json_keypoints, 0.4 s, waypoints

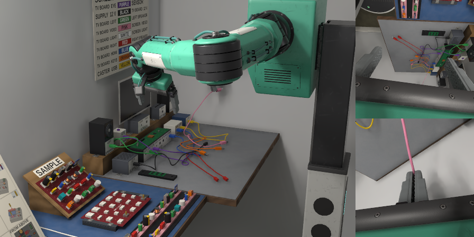R 494 -652 219, -16 -30 -94, 89 -47 0, 2. L 376 305 389, 3 -51 -86, 99 -10 10, 110. Base. Camera -227 1705 803, 34 -89 -29, -93 -36 1
{"right": {"points": [513.5, -616.3, 332.3, 484.1, -646.8, 219.4, 504.0, -657.2, 219.3]}, "left": {"points": [372.3, 365.8, 492.3, 440.8, 298.5, 395.4, 312.1, 311.4, 382.6]}, "base": [0.0, 0.0, 0.000]}

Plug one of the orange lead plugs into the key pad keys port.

{"right": {"points": [486.5, -620.5, 311.7, 458.2, -648.5, 198.1, 475.5, -658.5, 198.0]}, "left": {"points": [372.2, 365.8, 492.4, 440.8, 298.4, 395.5, 312.1, 311.3, 382.6]}, "base": [0.1, 0.0, 0.000]}
